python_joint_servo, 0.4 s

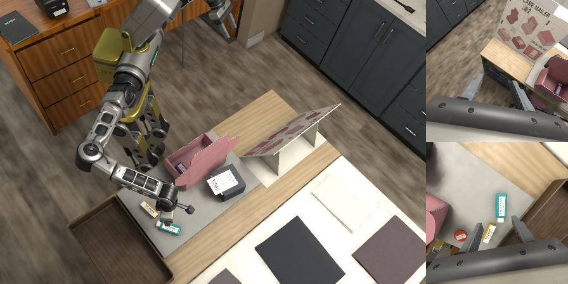R joints 23 101 -39 93 -80 74 -11, 325 -556 137, 1 0 -100, 13 -99 1, 62. L joints 95 62 -48 127 -87 103 49, 385 222 395, 56 -15 -82, -26 -97 0, 60. Torso joints 467. Base. Camera 469 -1018 1546, -3 51 -86, 97 21 9
right.servo_j([0.407, 1.768, -0.677, 1.630, -1.403, 1.292, -0.201])
right.gripper.move(0.062)
left.servo_j([1.662, 1.084, -0.838, 2.224, -1.512, 1.794, 0.859])
left.gripper.move(0.060)
torso.move(0.467)
base.move(0.000, 0.000, 0.000)

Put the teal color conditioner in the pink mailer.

right.servo_j([0.366, 1.706, -0.705, 1.554, -1.432, 1.237, -0.024])
